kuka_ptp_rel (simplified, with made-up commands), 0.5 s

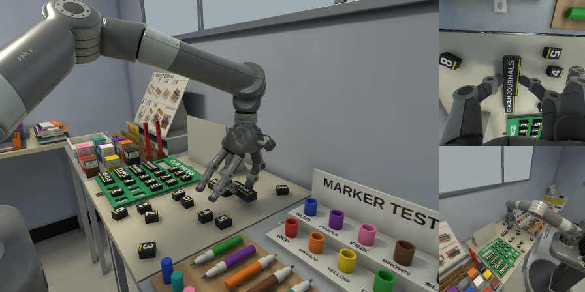R joints -41 56 -63 89 26 86 131, 645 15 915, -7 2 -100, -99 15 8, 29, tips 0 -29 176, 30 116 165, 0 24 178, -30 117 163. Torso joints 729. Base. Camera 152 -437 1253, 64 70 -32, 73 -68 -3

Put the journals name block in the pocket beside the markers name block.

PTP_REL {A1 -9.83, A2 1.50, A3 -1.09, A4 -2.95, A5 1.12, A6 3.55, A7 8.75}
GRIP(15.0)
SET_index({index_x 0.0, index_y -3.5, index_z 1.9})
SET_ring({ring_x 0.0, ring_y -13.2, ring_z 8.3})
